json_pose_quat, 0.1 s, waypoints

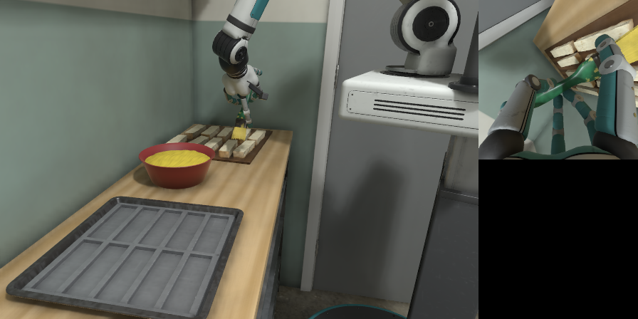R 530 -41 1012, 24 -73 -64, 95 31 0, 18, tips 0 -18 147, 89 -29 145, 10 13 146, -10 14 147, -96 -31 142. Base. Camera -24 902 1205, 49 -80 -34, -85 -52 2
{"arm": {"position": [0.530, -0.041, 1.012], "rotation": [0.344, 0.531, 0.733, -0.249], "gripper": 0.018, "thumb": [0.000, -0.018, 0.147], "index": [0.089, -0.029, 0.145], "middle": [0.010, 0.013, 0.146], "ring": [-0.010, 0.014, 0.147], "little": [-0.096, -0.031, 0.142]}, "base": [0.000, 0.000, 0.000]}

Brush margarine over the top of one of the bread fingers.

{"arm": {"position": [0.538, -0.078, 0.969], "rotation": [0.328, 0.570, 0.705, -0.266], "gripper": 0.004, "thumb": [0.000, 0.012, 0.127], "index": [0.090, -0.030, 0.145], "middle": [0.011, -0.008, 0.136], "ring": [-0.010, -0.010, 0.135], "little": [-0.096, -0.031, 0.143]}, "base": [0.000, -0.001, 0.000]}
